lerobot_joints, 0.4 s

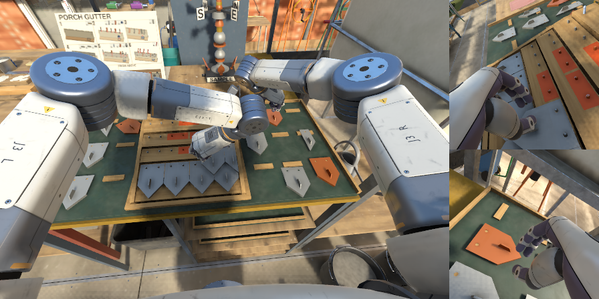R joints 96 13 -119 52 -106 90 -47, 723 -237 107, 19 -5 -98, 2 -100 6, 20, tips 15 30 124, 23 65 125, 7 64 125, -10 40 66, -22 39 59. L joints 98 0 -109 88 -93 111 8, 509 24 115, 28 7 -96, 14 -99 -3, 19, tips 15 -29 124, 23 -64 126, 6 -64 125, -10 -40 66, -21 -39 59. Torso joints 730. Base. Camera 128 -6 558, 65 -5 -76, -8 -100 0
{"right_j1.pos": 96.4, "right_j2.pos": 12.7, "right_j3.pos": -119.0, "right_j4.pos": 52.4, "right_j5.pos": -105.9, "right_j6.pos": 89.6, "right_j7.pos": -46.6, "right_grip.pos": 21, "right_thumb_x.pos": 14.6, "right_thumb_y.pos": 29.7, "right_thumb_z.pos": 124.2, "right_index_x.pos": 23.5, "right_index_y.pos": 64.5, "right_index_z.pos": 125.5, "right_middle_x.pos": 6.6, "right_middle_y.pos": 64.2, "right_middle_z.pos": 125.1, "right_ring_x.pos": -9.8, "right_ring_y.pos": 40.3, "right_ring_z.pos": 66.1, "right_little_x.pos": -21.6, "right_little_y.pos": 39.3, "right_little_z.pos": 59.5, "left_j1.pos": 98.5, "left_j2.pos": -0.1, "left_j3.pos": -109.4, "left_j4.pos": 87.8, "left_j5.pos": -92.7, "left_j6.pos": 111.3, "left_j7.pos": 7.7, "left_grip.pos": 20, "left_thumb_x.pos": 15.3, "left_thumb_y.pos": -29.5, "left_thumb_z.pos": 124.2, "left_index_x.pos": 23.4, "left_index_y.pos": -63.9, "left_index_z.pos": 125.7, "left_middle_x.pos": 6.4, "left_middle_y.pos": -63.9, "left_middle_z.pos": 125.4, "left_ring_x.pos": -9.7, "left_ring_y.pos": -40.1, "left_ring_z.pos": 65.9, "left_little_x.pos": -21.1, "left_little_y.pos": -38.6, "left_little_z.pos": 59.1, "t1.pos": 729.9, "forward.pos": 0.0, "left.pos": 0.0, "turn_left.pos": 0.0}

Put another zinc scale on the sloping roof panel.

{"right_j1.pos": 93.6, "right_j2.pos": 5.4, "right_j3.pos": -118.3, "right_j4.pos": 46.7, "right_j5.pos": -105.1, "right_j6.pos": 91.1, "right_j7.pos": -44.9, "right_grip.pos": 21, "right_thumb_x.pos": 14.6, "right_thumb_y.pos": 29.8, "right_thumb_z.pos": 124.2, "right_index_x.pos": 23.4, "right_index_y.pos": 64.5, "right_index_z.pos": 125.5, "right_middle_x.pos": 6.6, "right_middle_y.pos": 64.3, "right_middle_z.pos": 125.0, "right_ring_x.pos": -9.9, "right_ring_y.pos": 40.0, "right_ring_z.pos": 65.6, "right_little_x.pos": -21.3, "right_little_y.pos": 39.2, "right_little_z.pos": 59.1, "left_j1.pos": 106.4, "left_j2.pos": 14.3, "left_j3.pos": -118.7, "left_j4.pos": 99.5, "left_j5.pos": -92.4, "left_j6.pos": 102.8, "left_j7.pos": 1.6, "left_grip.pos": 21, "left_thumb_x.pos": 15.1, "left_thumb_y.pos": -29.6, "left_thumb_z.pos": 125.0, "left_index_x.pos": 23.4, "left_index_y.pos": -64.0, "left_index_z.pos": 125.7, "left_middle_x.pos": 6.5, "left_middle_y.pos": -63.8, "left_middle_z.pos": 125.4, "left_ring_x.pos": -9.8, "left_ring_y.pos": -40.4, "left_ring_z.pos": 65.8, "left_little_x.pos": -20.9, "left_little_y.pos": -38.9, "left_little_z.pos": 58.4, "t1.pos": 729.8, "forward.pos": 0.0, "left.pos": 0.0, "turn_left.pos": 0.0}
